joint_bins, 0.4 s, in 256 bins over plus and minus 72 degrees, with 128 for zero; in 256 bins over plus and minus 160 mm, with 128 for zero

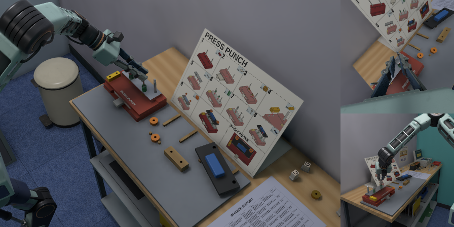R joints 14 42 52 110 86 -64 122, 610 97 149, 59 -36 -72, -52 -85 0, 17. Torso joints 369. Base. Camera 210 -821 1117, 31 56 -76, 87 -49 0

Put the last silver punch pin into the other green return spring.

126 131 125 128 124 129 132 22 128 128 128 128
